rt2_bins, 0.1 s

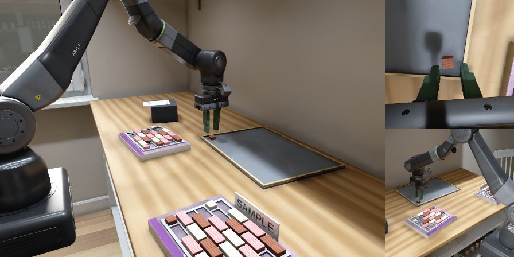R 646 120 50, 0 0 -100, -99 -12 0, 28. Base. Camera 191 -702 370, 40 86 -32, 90 -43 -2

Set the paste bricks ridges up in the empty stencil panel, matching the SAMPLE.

0 129 127 127 128 129 129 189 128 128 128
